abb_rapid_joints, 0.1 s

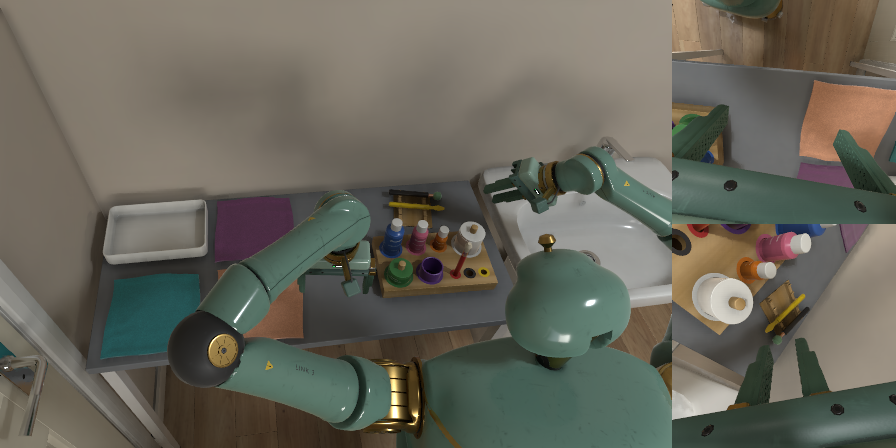R joints 115 37 -73 103 -109 78 -115, 601 -45 192, 34 59 -73, 19 72 67, 25. L joints 31 128 13 134 164 -97 71, 360 313 181, 0 0 -100, 0 100 0, 110. Torso joints 140. Base. Camera -127 361 996, 61 -5 -79, -1 -100 6
T_ROB_R: MoveAbsJ [115.0,37.3,-73.4,103.1,-108.7,77.8,-115.2], vmax, fine, tool0;
T_ROB_R: g_MoveTo 24.9;
T_ROB_L: MoveAbsJ [30.9,127.8,12.8,133.8,163.6,-97.5,70.5], vmax, fine, tool0;
T_ROB_L: g_MoveTo 110.0;
Set_torso [140.0];
Set_base [0.0,0.0,0.0];

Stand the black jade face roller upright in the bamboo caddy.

T_ROB_R: MoveAbsJ [114.4,34.6,-73.0,97.7,-107.8,78.7,-110.0], vmax, fine, tool0;
T_ROB_L: MoveAbsJ [30.9,127.7,12.7,133.8,163.6,-97.5,70.5], vmax, fine, tool0;
